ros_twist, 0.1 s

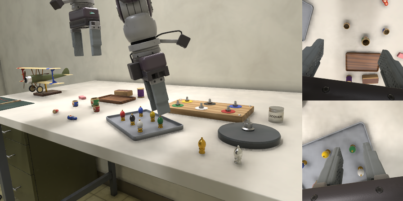R 489 -61 57, 19 -10 -98, -45 -89 0, 36. L 485 234 189, 0 0 -100, 0 100 0, 94. Camera 103 -427 188, 68 70 -21, 71 -71 -4

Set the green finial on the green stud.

right_twist: {linear: {x: 0.003, y: 0.002, z: -0.049}, angular: {x: 0.04, y: -0.04, z: 0.00}}
right_gripper: {position: 0.036}
left_twist: {linear: {x: 0.000, y: 0.000, z: 0.000}, angular: {x: 0.00, y: 0.00, z: 0.00}}
left_gripper: {position: 0.094}
